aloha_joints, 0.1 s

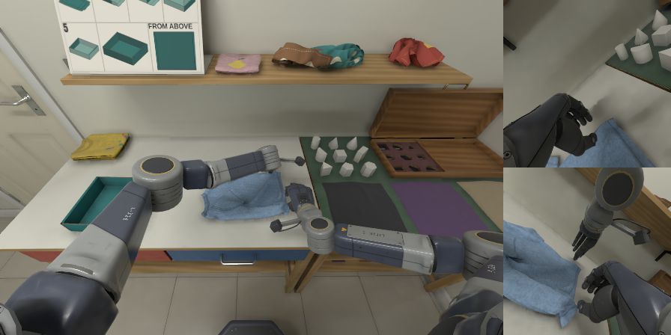R joints 53 63 -123 105 -19 -57 99, 526 -138 854, 47 4 -88, 88 7 47, 21, tips 15 29 124, 21 65 125, 4 65 125, -13 65 122, -27 67 109. L joints -8 76 -99 42 42 -47 70, 681 -81 861, 17 -1 -99, -98 11 -17, 22, tips 15 -28 124, 21 -65 125, 4 -65 125, -13 -66 122, -27 -68 109. Torso joints 582. Base. Head 0 46. Camera 115 -2 1445, 70 0 -72, 0 -100 0
[-0.138, 1.325, -1.733, 0.739, 0.725, -0.817, 1.214, 0.23, 0.015, -0.028, 0.124, 0.021, -0.065, 0.125, 0.004, -0.065, 0.125, -0.013, -0.066, 0.122, -0.027, -0.068, 0.109, 0.919, 1.107, -2.139, 1.835, -0.337, -1.001, 1.731, 0.22, 0.015, 0.029, 0.124, 0.021, 0.065, 0.125, 0.004, 0.065, 0.125, -0.013, 0.065, 0.122, -0.027, 0.067, 0.109, 0.582, 0.000, 0.000, 0.000, -0.001, 0.799]

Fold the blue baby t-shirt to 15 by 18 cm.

[-0.036, 1.343, -1.724, 0.833, 0.763, -0.812, 1.133, 0.26, 0.015, -0.027, 0.124, 0.021, -0.067, 0.125, 0.004, -0.067, 0.125, -0.013, -0.066, 0.122, -0.027, -0.068, 0.109, 0.950, 1.134, -2.152, 1.859, -0.367, -0.977, 1.749, 0.26, 0.015, 0.027, 0.124, 0.021, 0.067, 0.125, 0.004, 0.067, 0.125, -0.013, 0.068, 0.122, -0.027, 0.070, 0.109, 0.582, 0.000, 0.000, 0.000, -0.001, 0.797]
